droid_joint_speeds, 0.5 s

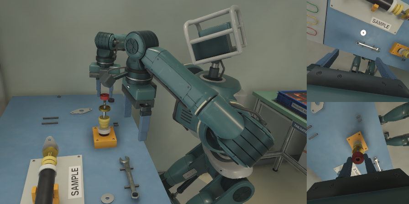R joints 119 17 -92 82 -63 100 -18, 447 -39 219, -1 -1 -100, -100 9 1, 34. L joints 142 60 -104 102 -57 114 -119, 359 307 285, 1 -1 -100, 26 -96 1, 110. Torso joints 250. Base. Camera 421 854 603, -17 -89 -41, -98 14 10

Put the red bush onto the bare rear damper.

[-0.03, 0.01, -0.02, 0.05, -0.03, -0.04, 0.02, 1.00, 0.00, 0.00, 0.00, 0.00, 0.00, 0.00, 0.00, 0.00, 0.000, 0.000, 0.000, 0.000]
